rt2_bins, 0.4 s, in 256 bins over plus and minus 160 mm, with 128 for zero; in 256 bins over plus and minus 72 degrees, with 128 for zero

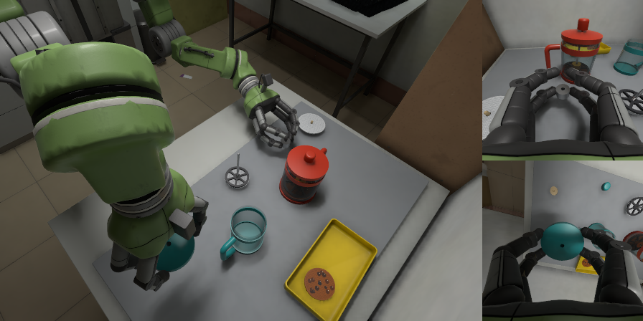R 671 -231 215, 0 0 -100, -26 97 0, 54, tips 19 -35 146, 18 35 146, -18 35 146, -18 -36 146. L 601 151 80, 95 -19 -24, -20 -98 0, 9, tips 18 13 145, 18 -13 145, -18 -17 147, -18 19 147. Base. Camera 825 -265 600, -39 44 -81, 71 70 4

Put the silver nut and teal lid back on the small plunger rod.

0 128 128 128 128 128 128 175 128 128 128 128 128 128 128 128 128 128 128 128 119 101 177 128 128 118 237 128 128 128 128 128 128 128 128 128 128 128 128 128 128 128
